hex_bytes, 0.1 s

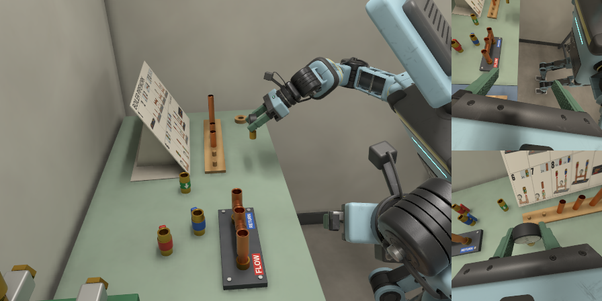R 62 535 1044, -79 61 -6, -6 1 100, 49. L 203 389 419, 8 67 74, 99 0 -10, 110. Base. Camera 698, -2 52 86, 100 3 0

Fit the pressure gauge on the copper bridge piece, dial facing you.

8216D17E8800800800A49800800800800800800000800800800
